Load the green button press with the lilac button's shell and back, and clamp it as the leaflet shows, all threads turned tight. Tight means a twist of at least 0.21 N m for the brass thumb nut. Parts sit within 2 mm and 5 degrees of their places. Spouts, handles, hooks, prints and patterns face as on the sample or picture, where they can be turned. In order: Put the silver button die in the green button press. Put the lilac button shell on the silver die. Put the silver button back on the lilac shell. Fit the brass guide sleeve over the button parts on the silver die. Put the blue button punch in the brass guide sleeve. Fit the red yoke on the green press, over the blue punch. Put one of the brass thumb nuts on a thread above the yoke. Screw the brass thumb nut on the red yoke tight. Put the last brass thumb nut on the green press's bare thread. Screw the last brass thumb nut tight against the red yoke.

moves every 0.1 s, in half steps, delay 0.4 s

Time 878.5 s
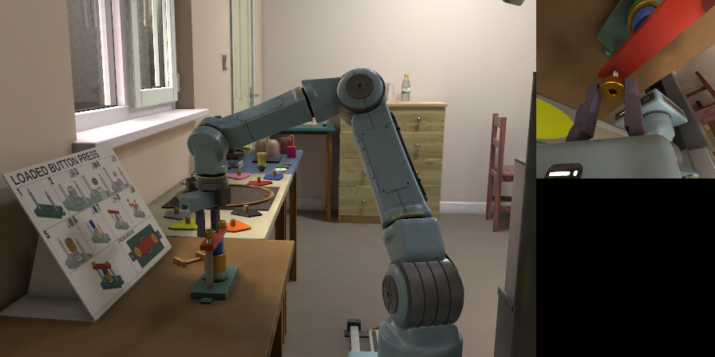C511 R468589542500600500566500575029e546515536

hold
R500500500
R501500498
hold
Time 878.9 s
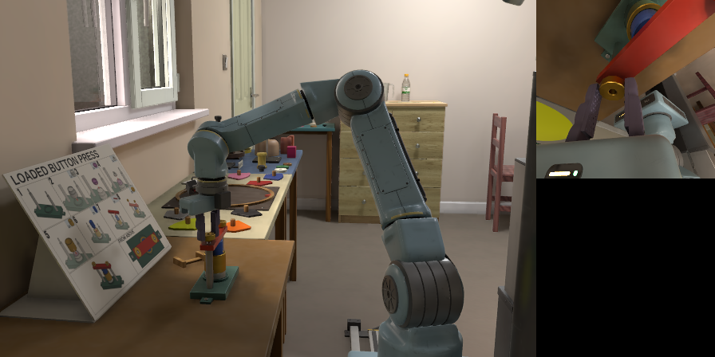C511 R468591543499600500566501575029e546516537

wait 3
R503500492500542500500e496482475
R506500489500586500500e491468451
R504500487500602500500
R503500486500604500500
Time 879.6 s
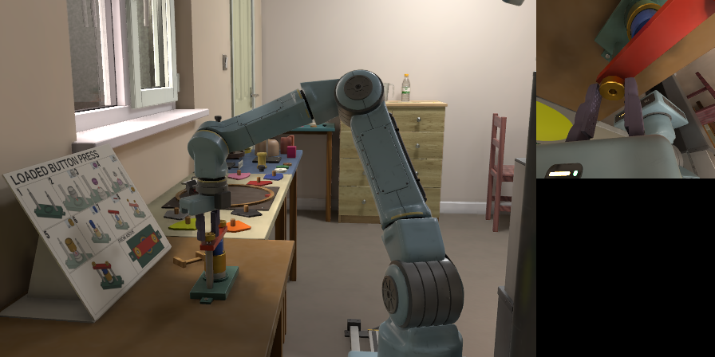C511 R468591543499600500566500575029e546516537

R499500485499604502500
R497500484499604502500
R492500485499604502500
R490500486499604502500
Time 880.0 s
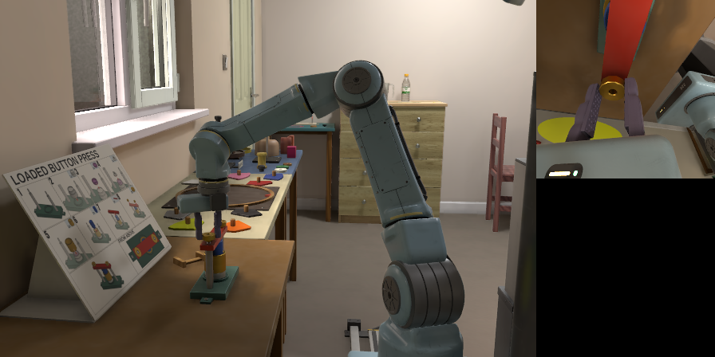C511 R469591541500600500599500515029e544510527

R489500488499602502500
R486500491499602502500e485496482
R484500492499604502500
R482500496499606502500
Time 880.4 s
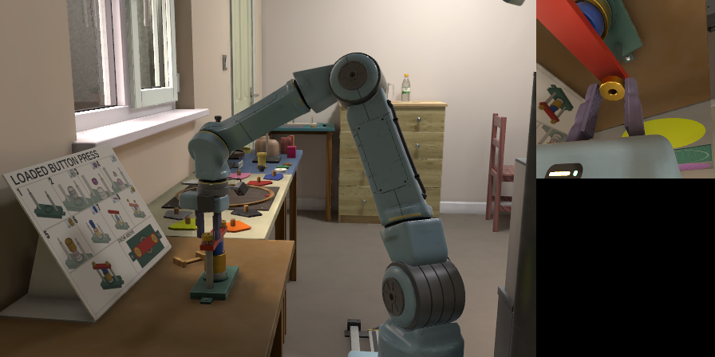C511 R469591538500600500580500441029e541507519

R482500498499608502500
R482500502499606502500
R484500505499608502500
R485500508499608502500
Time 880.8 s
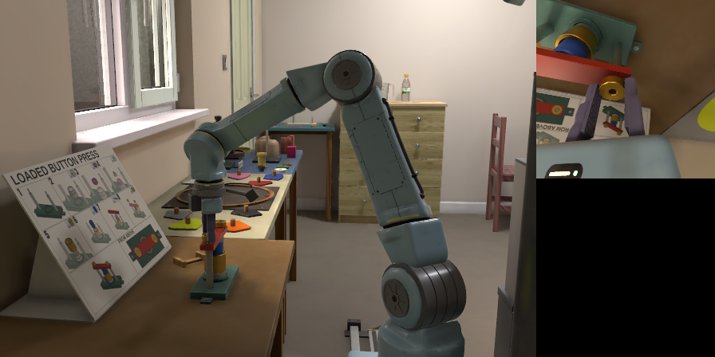C511 R467591536500600500515500401029e537506515

R486500510499608502500e485502493
R489500513499610502500
R491500514499610502500
R495500515499608502500
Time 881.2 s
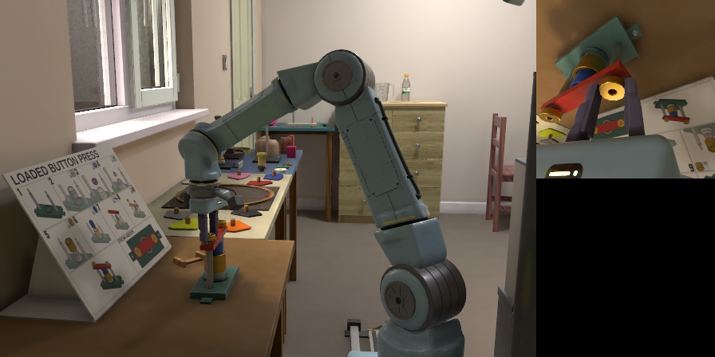C511 R464591537500600500440500420029e533506511

R499500516499610502500
R501500517499612502500
R505500516499612502500
R508500513499612502500e497498491
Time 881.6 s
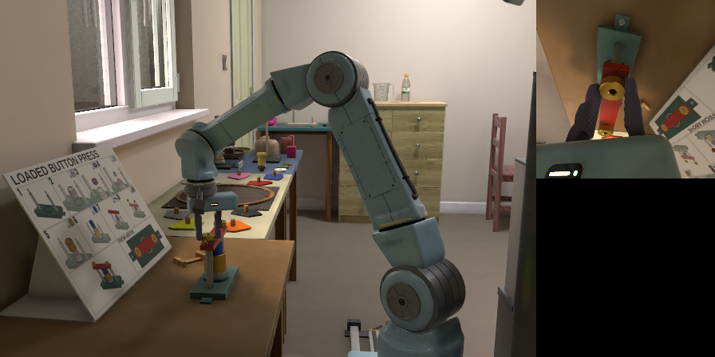C511 R462592539500600500400500491029e530506508

R511500512499614502500e499496489
R512500508499610502500e499496485
R513500506500610500500e498496482
R514500503500608500500
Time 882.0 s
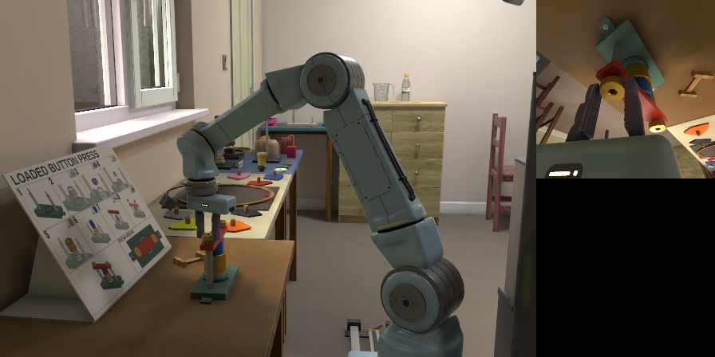C511 R463592542500600500427500568029e528506506

R515500499500606500500
R514500496498608499500
R513500494498604499500
R508500494498568499500
